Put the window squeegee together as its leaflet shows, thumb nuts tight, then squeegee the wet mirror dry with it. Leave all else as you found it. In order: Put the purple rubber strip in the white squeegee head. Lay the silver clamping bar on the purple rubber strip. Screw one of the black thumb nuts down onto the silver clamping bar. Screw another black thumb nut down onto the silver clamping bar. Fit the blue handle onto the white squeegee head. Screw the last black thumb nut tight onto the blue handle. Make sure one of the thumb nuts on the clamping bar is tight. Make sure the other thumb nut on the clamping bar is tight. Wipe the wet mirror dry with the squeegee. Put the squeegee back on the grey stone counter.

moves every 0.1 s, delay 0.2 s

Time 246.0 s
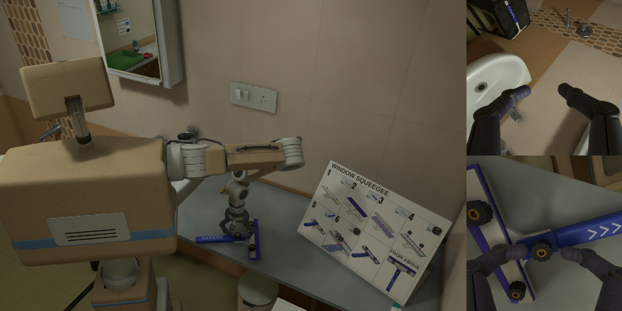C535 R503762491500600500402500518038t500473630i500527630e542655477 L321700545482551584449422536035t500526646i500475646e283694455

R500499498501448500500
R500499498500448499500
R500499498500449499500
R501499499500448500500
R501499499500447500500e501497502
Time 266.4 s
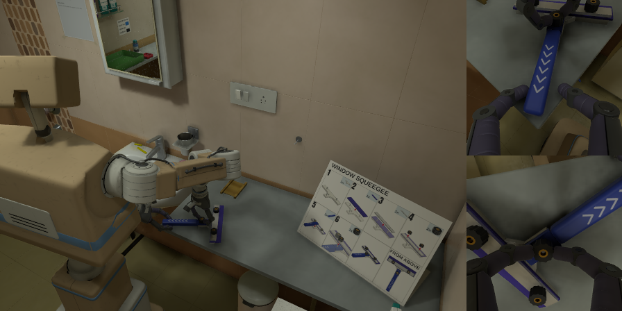C535 R467762513500600500428499570019t500481629i500516629e494664476 L433763511573566518523500403037t500526646i500472647e326706514

Li500505499
hold
Li500506499
R499500500500510500500
R499500500500526499500 Li500506498
R499500500500528499500 Li500507498
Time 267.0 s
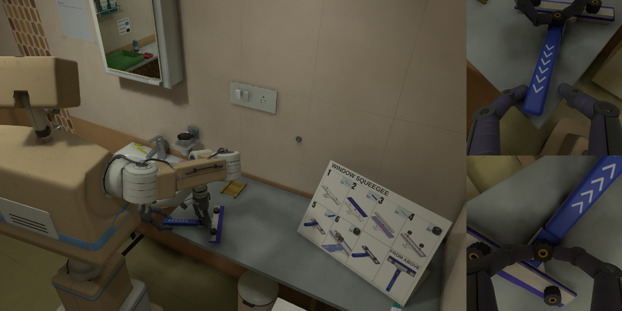C535 R467762513499600500446500584019t500481629i500516629e494665476 L433763511573566518523500403037t500526646i500472647e326707514

R499500500500516500500
Li500508498
hold
hold
R498499500t500510495i500485492 Li500509498
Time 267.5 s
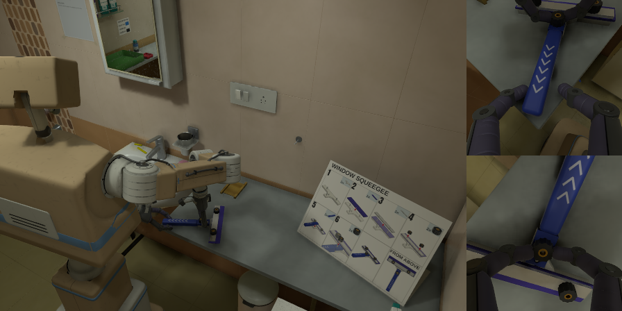C535 R467762513500600499472500596019t500481629i500516629e494666475 L433763511573566518524500403037t500526646i500472647e326707514

R498497500t500499500i500499500
Rt500498500i500502500
R498496500t500496500i500504500
R499492498t500493501i500509500
R501487496t500492501i500509500 Li500499500
R502485494t500497500i500506501 Li500495501
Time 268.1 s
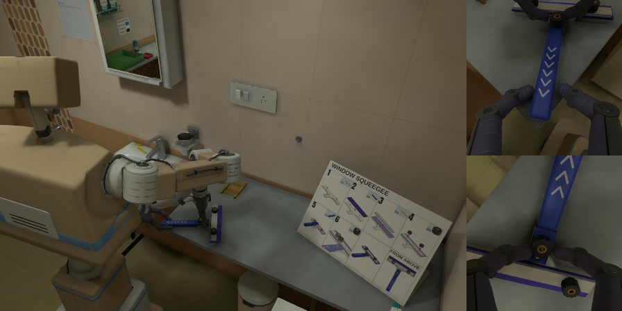C535 R467761513500600500474500596025t500477630i500519630e494666475 L433763510573566518523500403030t500526646i500480645e326707514

R504484492
R506486490500493500500t500502500 Li500496501
R507488488500487500500t500501500
R508490486500484500500
R509493486500483500500 Li500499500
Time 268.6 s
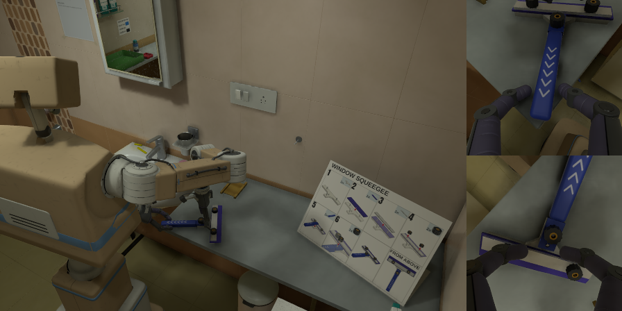C535 R470754509499600500467500594036t500473630i500526631e498662471 L433763510573566518523500403034t500526646i500475646e326707514

R510496485500484499500
R510497485500484499500e507493490
R509499485500483500500
R509502486500484500500
R508506487500484500500
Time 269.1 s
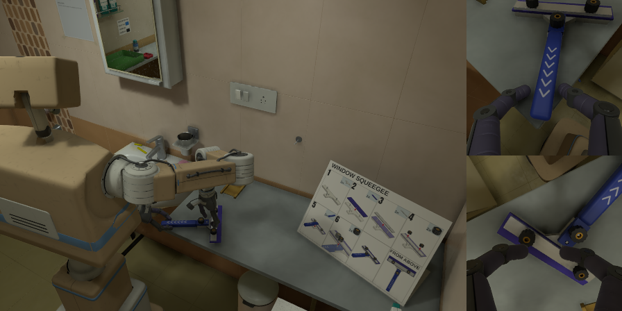C535 R476752501500600500439500580036t500473630i500526631e503658464 L433763511573566518523500403035t500526646i500474646e326707514

R505509490500485500500
R502506494500491500500
hold
hold
hold
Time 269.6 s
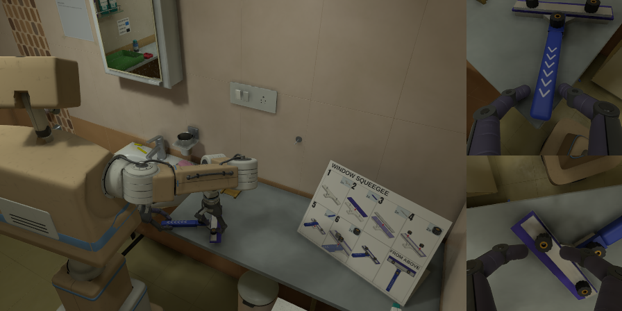C535 R479755496500600500422499563036t500473630i500526631e506659459 L433763511573566518523500403035t500526646i500474646e326707514

R500508500499500499500
R500516501
R499514501
R499507500
R499503500
hold
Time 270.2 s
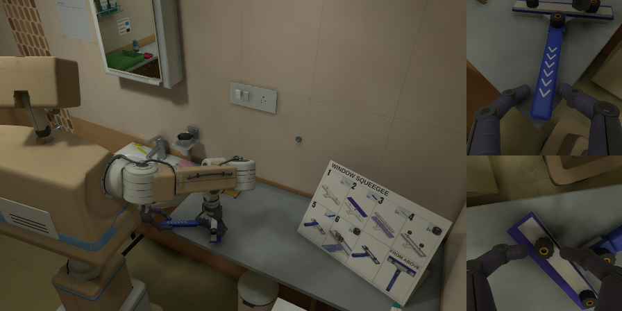C535 R480761497500600499422501563036t500473630i500526631e504662460 L433763511573566518523500403035t500526646i500474646e326707514

hold
R498498499
Rt500505500i500495500
hold
Ri500495500
Rt500502500i500495500
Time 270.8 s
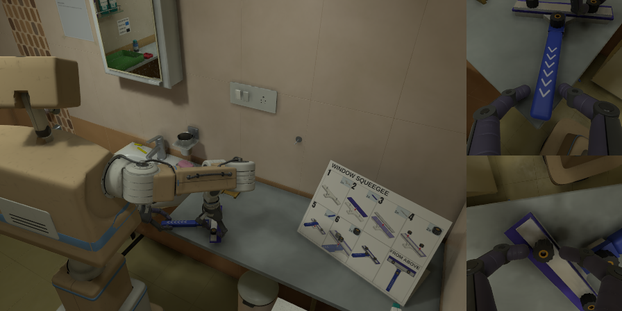C535 R479762497500600499422501563032t500476630i500524631e504662460 L433763511573566518523500403035t500526646i500474646e326707514

Rt500502500i500495500
Rt500503500i500495500
Rt500503500i500498500
Rt500502498i500494497
Rt500510494i500482490
Rt500516489i500473481
Rt500518489i500472480
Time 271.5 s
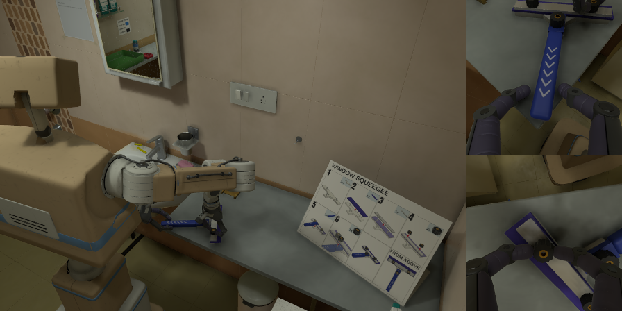C535 R479762497500600499422501563022t500480630i500518631e504662460 L433763511573566518523500403035t500526646i500474646e326707514

R499498499500505500500t500520488i500471479
R499499499500511500500
R499499500500513500500
R499500500500514499500 Li500501500
R500500500500515499500
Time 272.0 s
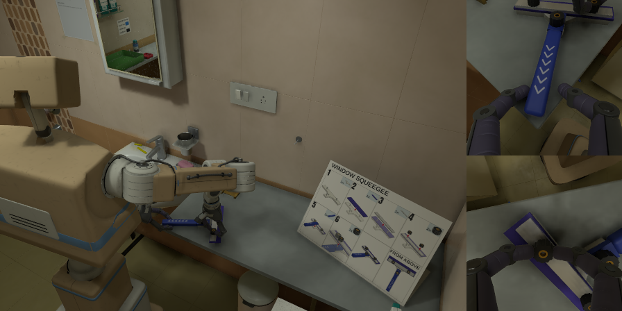C535 R479762497500600499427500569020t500481630i500517630e504663460 L433763511573566518523500403036t500526646i500473647e326707514

R500500499500516500500 Li500502500
R500501499500517500500 Li500503500
R500501499500516499500
R500501500500516499500 Li500504499
R500501500500515500500
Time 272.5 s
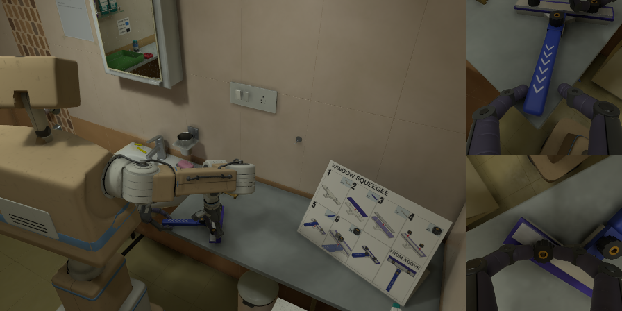C535 R479762497500600499448500585020t500480630i500517630e504664459 L433763511573566518523500403037t500526646i500472647e326707514

R500501499500510500500 Li500504499
hold
R499501499 Li500504499
hold
R499501499500504500500
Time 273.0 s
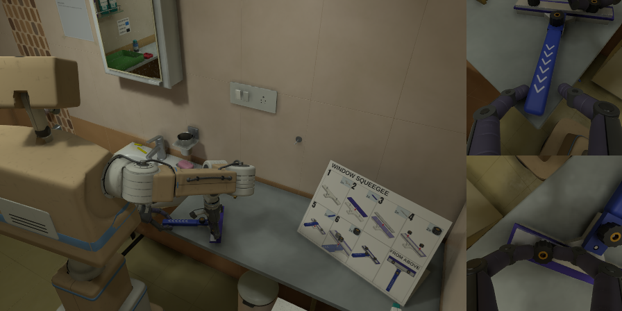C535 R479762497500600500465500594020t500481630i500517630e504665459 L433763511573566518523500403036t500526646i500473647e326707514

R499501499500518500500e499500502
R499501499500530499500
R500501499500522499500
hold
hold
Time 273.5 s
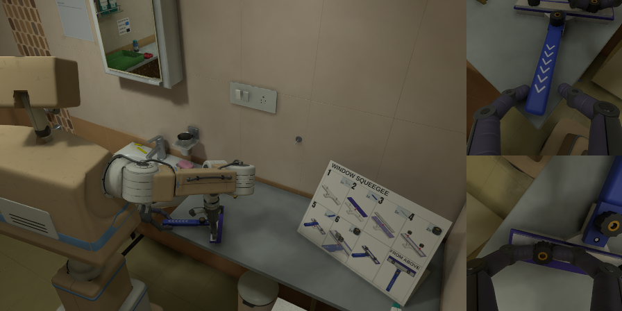C535 R480762497501600499488501599018t500481629i500516630e504665459 L433763511573566518523500403035t500526646i500474647e326706514

R499498499500502500500t500515492i500477486
R499497499t500505497i500491496
R499497499t500499500i500501500
R499496500t500497500i500503500
R499490502t500495500i500505500 Li500503499
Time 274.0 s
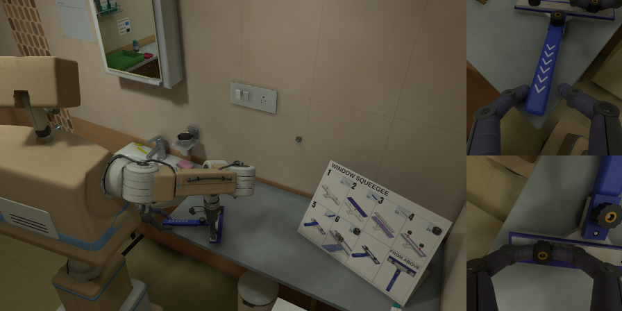C535 R480762497500600500494500600018t500481630i500516630e504665459 L433763511573566518523500403035t500526646i500474647e326707514

R499483504t500492500i500510500
R499480509i500508500 Li500499500
R499480514500499500500t500498500 Li500498501
R500482518500492500500t500501500
R500486521500485500500t500502500
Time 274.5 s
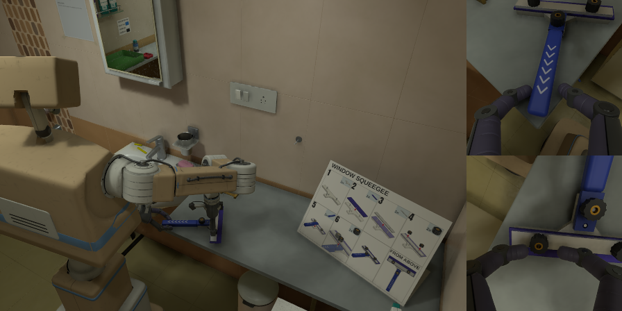C535 R480757499501600500496500600036t500472630i500524630e504662460 L433763510573566518523500403033t500526646i500476646e326707514

R500490523500482500500 Li500499500
R500493524500481500500
R500495524500481500500
R500498524500482500500
R500501524500482499500
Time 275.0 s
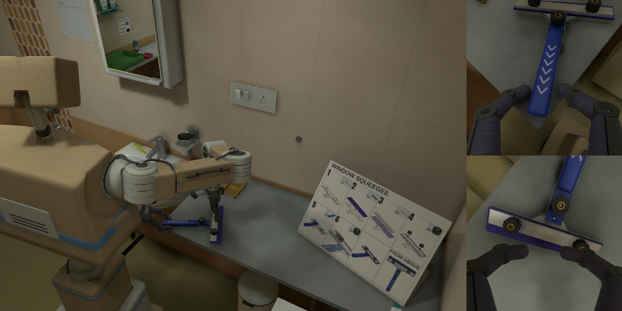C535 R480750511500600500470500595036t500473630i500526630e501659468 L433763511573566518523500403035t500526646i500474647e326707514

R500504523501482499500
R501509520501482500500
R500513516501483500500
R500509508500489499500
hold
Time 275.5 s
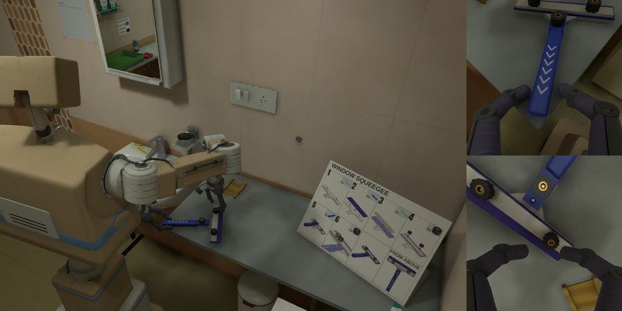C535 R481753524500600500439500579036t500473630i500526630e493659478 L433763511573566518523500403035t500526646i500474647e326707514

R499498499501500500500
hold
hold
R496508499
R495516498e493508504
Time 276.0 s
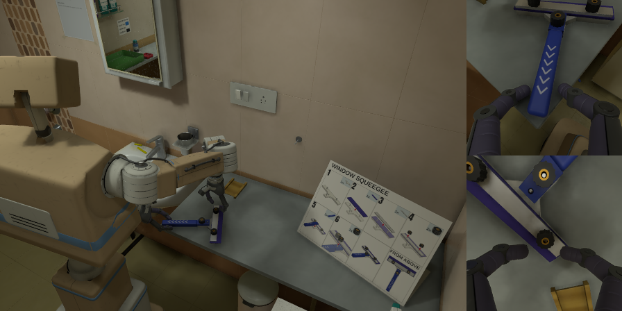C535 R481755527500600500432500573036t500473630i500526630e491660480 L433763510573566518523500403035t500526646i500474647e326707514

R496514498
R498508499
hold
hold
hold
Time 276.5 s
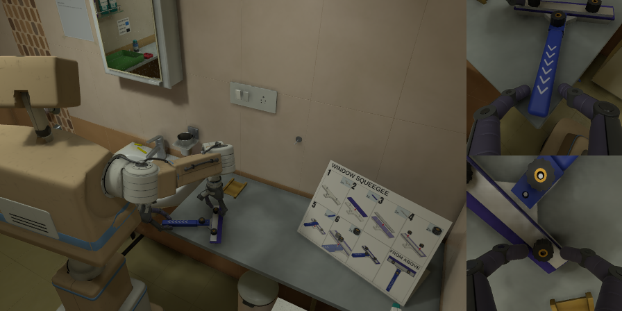C535 R480762526500600500432500573036t500473630i500526630e489663482 L433763511573566518523500403035t500526646i500474647e326706514

Rt500505500i500495500
hold
hold
Rt500502500i500495500
Rt500502500i500495500
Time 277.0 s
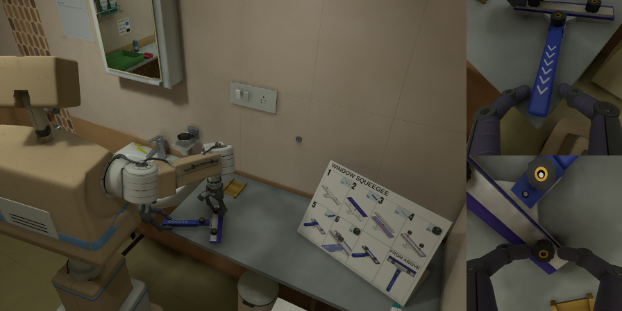C535 R480762526500600500432500573028t500478630i500522630e489663481 L433763511573566518523500403035t500526646i500474647e326706514

Rt500502500
Rt500503500i500495500
Rt500502499i500495498
Rt500509494i500484491
Rt500516490i500475483
R498499499500504499500t500518488i500473480
R498499499500509499500t500519488i500471480
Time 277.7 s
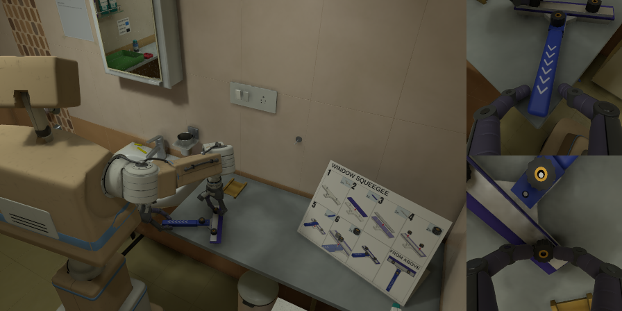C535 R480762526500600500432500573020t500481630i500517630e489663481 L433763511573566518523500403035t500526646i500474647e326706514

R498499499500512500500
R499500500500513500500
R499500500500515500500t500520488 Li500503499
R499501500500516500500 Li500504499
R499501500500517500500 Li500505499
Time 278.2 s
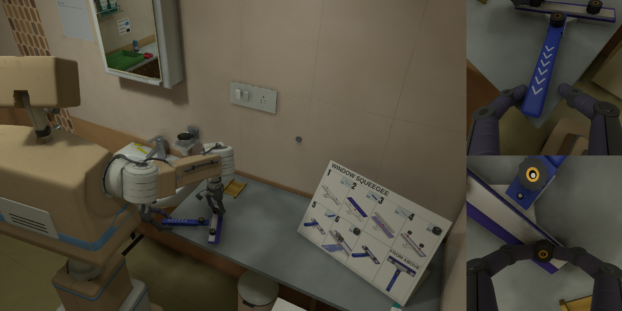C535 R480762526500600500443500582020t500481630i500517630e488664481 L433763511573566518524500403038t500526646i500471647e326706514

R499502500500518500500 Li500506499
R499502499500514500500 Li500507499
hold
Li500508499
R500502499500502499500
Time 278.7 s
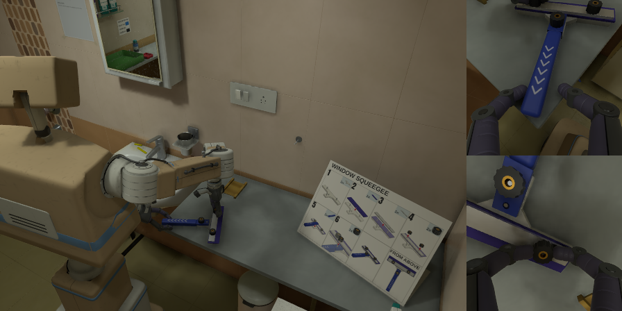C535 R480762526500600500467500594020t500481630i500517630e488666481 L433763511573566518523500403038t500526646i500471647e326706514

Li500507499
hold
R500501499500510500500 Li500507498
R500501499500526500500
R500501499500529500500
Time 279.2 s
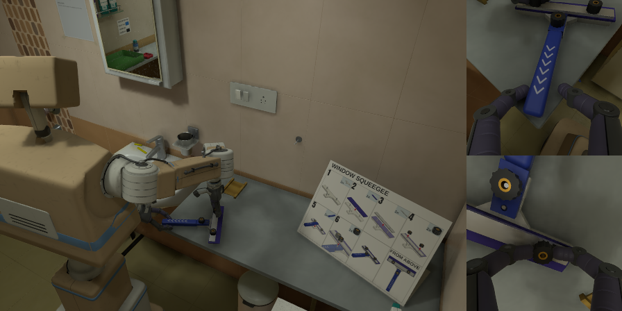C535 R480762526501600500469500595020t500481630i500517630e488666481 L433763511573565518523500403036t500526646i500474647e326706514

R500501499500515500500
Li500504499
R499501499500502500500
hold
R499500499t500511494i500484492 L497494500i500503499
R499498499t500500501i500499500 L493487503
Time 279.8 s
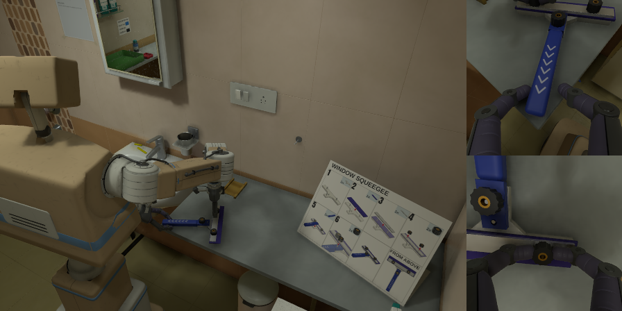C535 R480762526500600500497500600018t500481630i500516630e488668480 L433763511573566518523500403034t500526646i500475647e326706514

R499497499t500498500i500502500 L487481509503500501500e489494515
Rt500496500i500504500 L480477515509499504500e489491519
R499492499t500492499i500509500 L474475522513499506500i500499500e486489520
R499482499t500492499i500509500 L469474527514498506500i500497501e482487521
R499474499t500497500 L464473530514498507500e479485523
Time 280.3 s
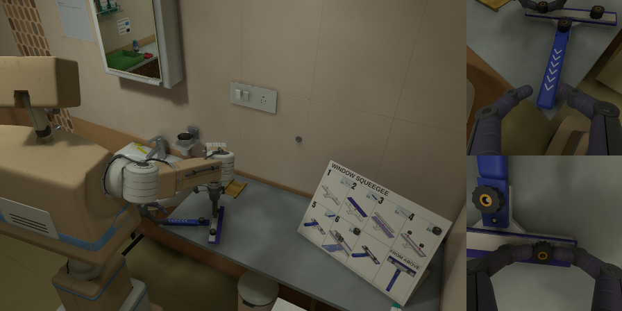C535 R480762526500600500498500600023t500478631i500518630e488668480 L428756515572566522524507403032t500526646i500478646e321704520

R499471498i500502500e506482501 L463474531514498507500e479483522
R499469499t500502500e506476502 L463475532514498508500e478482521
R499469499e504474503 L463476532514498508500i500499500
R499476498e502479503 L463477532513498508500
R499487499 L462477533513498509500
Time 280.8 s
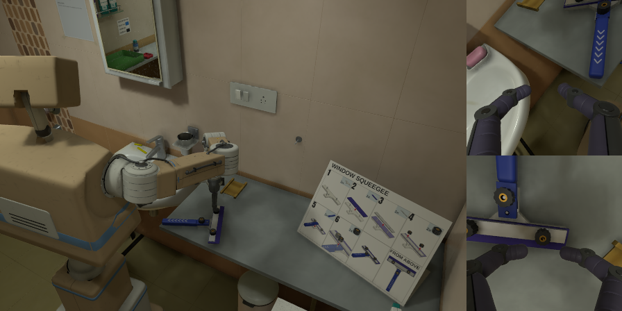C535 R480749527500600500499500600037t500473630i500526630e492659479 L409742531562567541523534409034t500526646i500475647e310696532

L462478532513498510500
L463478532513498510500
L463479532512498510500
L462479532512498510500
L462480531511498510500
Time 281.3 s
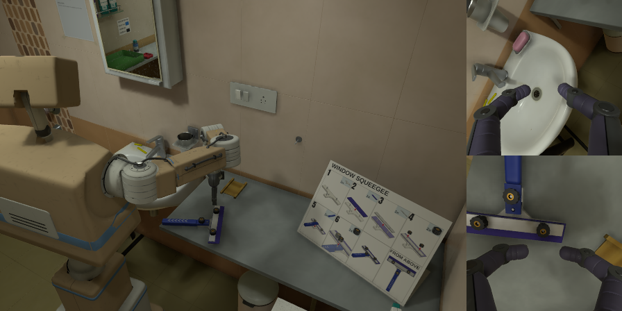C535 R481743526500600500499500600036t500473630i500526630e493653479 L389730550549565558517558421035t500526646i500474647e296686538

L462478533511497511500
L462481532511497511500
L463480532511497511500
L465481531510497512500
L468483527510497512500
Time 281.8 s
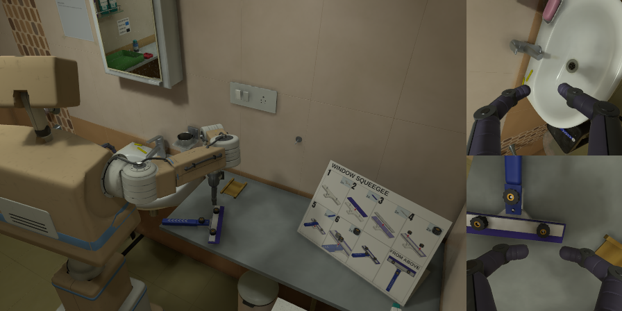C535 R480743526500600500499500600036t500473630i500526630e493653479 L367719568534559573506576435035t500526646i500474647e280683534

L477487520508498509500
L490493509
L498498501501499501500
hold
L500499498
